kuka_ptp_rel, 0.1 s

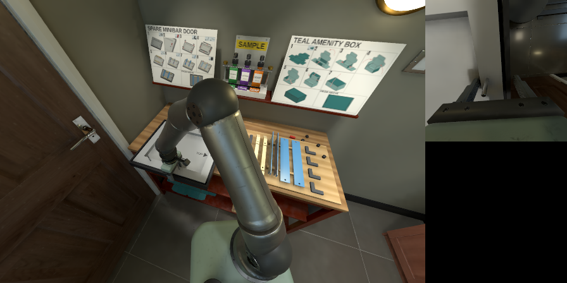R joints -31 34 14 114 -14 34 -15, 388 314 33, 0 0 -100, -93 37 0, 77. Torso joints 469. Base. Camera 10 145 697, 65 -4 -75, -6 -100 0

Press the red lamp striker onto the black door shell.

PTP_REL {A1 0.51, A2 -1.25, A3 0.47, A4 0.04, A5 0.43, A6 1.19, A7 -0.46}
